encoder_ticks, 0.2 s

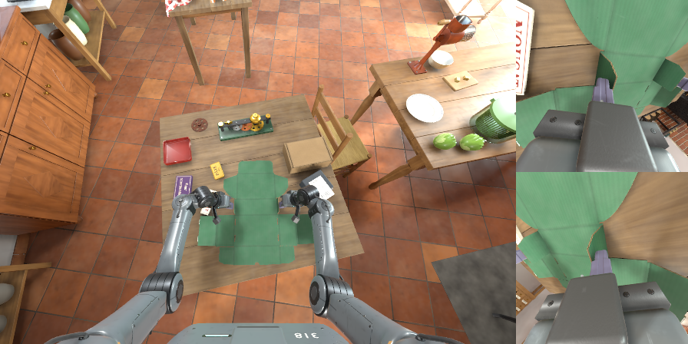R joints 3 -10 15 69 -42 -71 25, 403 -116 61, -1 40 -92, 1 -92 -40, 0. L joints 4 2 3 67 -58 -59 52, 398 133 61, 1 -41 -91, 2 -91 41, 0. Torso joints 660. Base. Head 0 69. Camera 216 0 987, 36 0 -93, 0 -100 0
2078,1936,2220,2838,1566,1238,2331,0,2098,2075,2082,2808,1384,1378,2639,0,660,0,0,2048,2047,2830

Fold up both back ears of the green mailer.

2070,1984,2005,2841,1742,1261,2373,0,2097,2078,1931,2830,1561,1328,2632,0,659,0,0,2048,2049,2830
